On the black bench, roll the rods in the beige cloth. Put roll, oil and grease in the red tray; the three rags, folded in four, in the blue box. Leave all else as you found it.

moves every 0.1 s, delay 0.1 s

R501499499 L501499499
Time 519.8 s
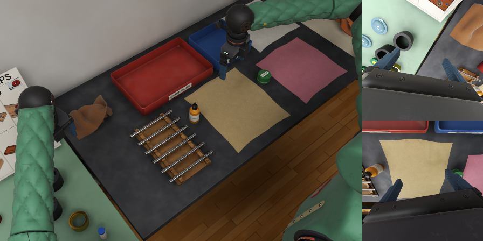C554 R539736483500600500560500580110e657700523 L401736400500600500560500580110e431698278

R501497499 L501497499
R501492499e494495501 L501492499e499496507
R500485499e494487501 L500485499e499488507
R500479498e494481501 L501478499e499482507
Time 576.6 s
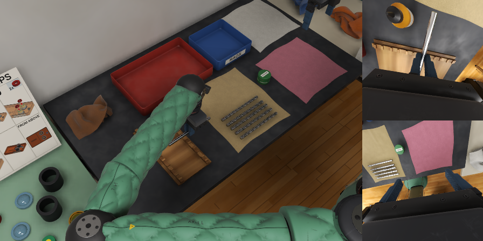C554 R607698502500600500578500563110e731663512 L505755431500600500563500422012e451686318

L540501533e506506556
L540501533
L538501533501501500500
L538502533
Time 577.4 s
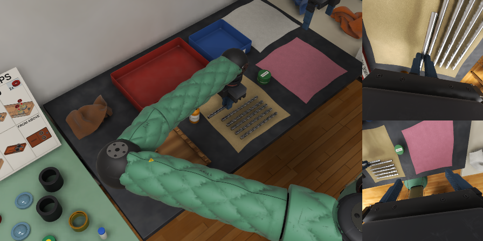C554 R607698502500600500578500562110e732663512 L537758460500600499562500422012e459690358

L520512517
L507517505
L500514499
L500508498
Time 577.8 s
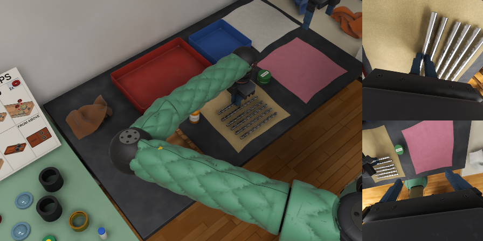C554 R607698502500600500578500563110e731663512 L544764466500600500562500422012e464694369

L500503499
L500501499
hold
hold
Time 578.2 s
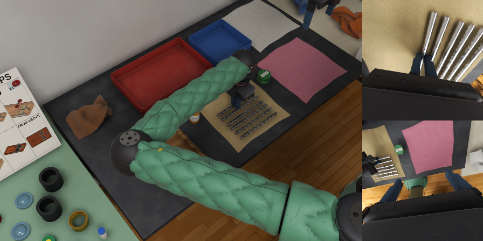C554 R607698502500600500578500562110e732663512 L544767466500600500562500422012e465696369

hold
hold
hold
hold
L500498498
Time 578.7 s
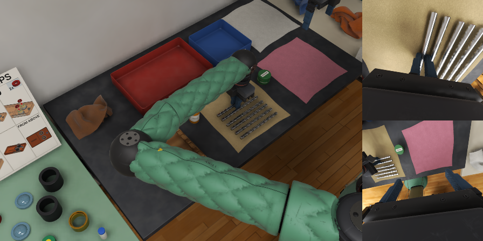C554 R607698502500600500578500563110e731663512 L544767466500600500562500422012e465696369

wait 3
L499499499500500500510
L499499499500500500506
hold
hold
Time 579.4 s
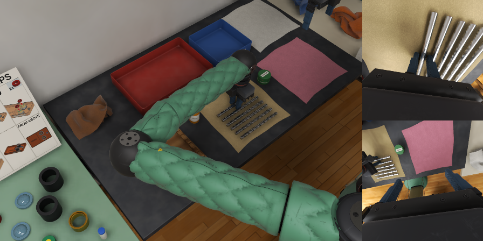C554 R607698502500600500578500562110e731663512 L544767466500600500562500422022e464696369

hold
hold
hold
hold
